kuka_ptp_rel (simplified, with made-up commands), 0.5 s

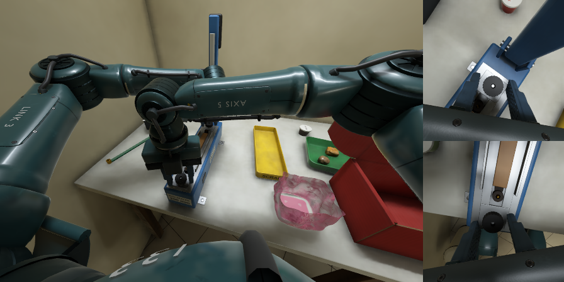R joints 108 -12 -92 91 -73 84 -102, 298 150 98, 0 0 -100, 39 -92 0, 41. L joints 104 29 -101 94 74 -84 88, 566 147 101, 43 19 -88, 39 -92 -1, 41. Torso joints 247. Base. Head 14 40. Camera 111 21 404, 74 19 -64, 25 -97 0

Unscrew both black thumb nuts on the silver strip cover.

R: PTP_REL {A1 5.29, A2 -0.85, A3 -4.27, A4 -0.81, A5 5.65, A6 -5.17, A7 52.85}
R: GRIP(34.5)
L: PTP_REL {A1 -4.47, A2 12.50, A3 5.58, A4 0.50, A5 15.16, A6 18.18, A7 -66.90}
L: GRIP(35.1)
